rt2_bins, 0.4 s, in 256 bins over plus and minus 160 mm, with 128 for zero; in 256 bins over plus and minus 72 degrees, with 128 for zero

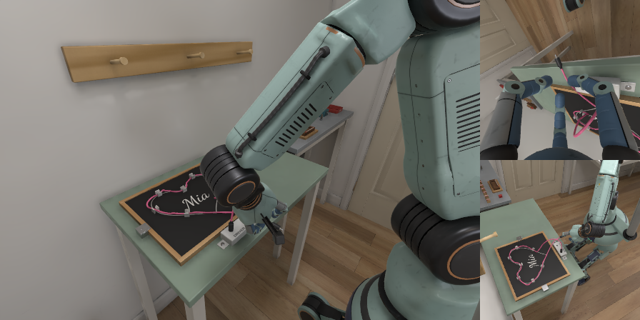R 276 81 870, 8 -60 -80, 79 53 -32, 29, tips 0 -22 146, 19 11 146, -20 11 147. Base. Camera 50 448 1271, 56 -66 -50, -75 -66 3

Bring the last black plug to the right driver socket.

0 129 120 124 153 109 69 203 128 128 128 128 128 128 128 128 128 128 128 128
